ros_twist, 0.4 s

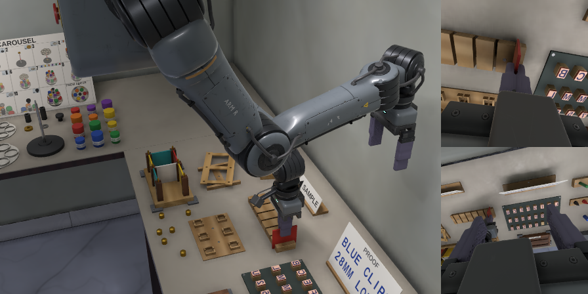R 546 -97 368, 0 0 -100, 0 -100 0, 94. L 377 57 58, 0 0 -100, -1 -100 0, 3. Base. Camera -82 -958 1035, 23 81 -54, 96 -29 -3

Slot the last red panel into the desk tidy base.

right_twist: {linear: {x: 0.000, y: 0.000, z: 0.000}, angular: {x: 0.00, y: 0.00, z: 0.00}}
right_gripper: {position: 0.094}
left_twist: {linear: {x: -0.001, y: 0.001, z: 0.041}, angular: {x: 0.00, y: 0.00, z: 0.00}}
left_gripper: {position: 0.000}
cmd_vel: {linear: {x: 0.000, y: 0.000}, angular: {z: 0.000}}
